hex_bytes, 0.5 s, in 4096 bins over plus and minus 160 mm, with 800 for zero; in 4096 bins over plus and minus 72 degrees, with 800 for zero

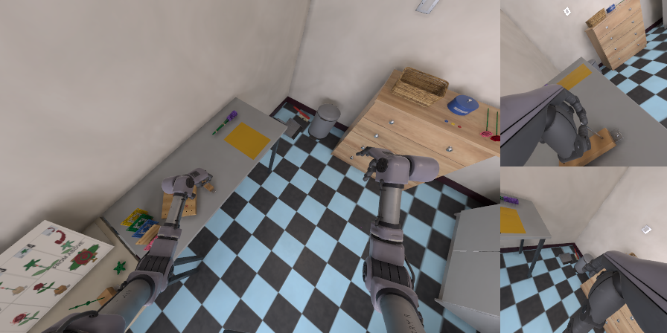R 476 629 312, 0 100 0, 13 0 99, 96, tips 15 -12 123, 26 105 124, 5 106 125, -16 106 122, -40 102 103. L -238 857 324, 5 100 4, -60 6 -79, 0, tips 15 -38 108, 21 -52 109, 5 -43 67, -12 -41 60, -27 -39 54. Base. Camera 1748, 0 90 44, 100 0 0

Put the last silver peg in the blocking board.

8008008008008008000008008008008008008008008008008008008008008008007D3872574800800800FFF800800800800800800800800800800800800800800800800800800
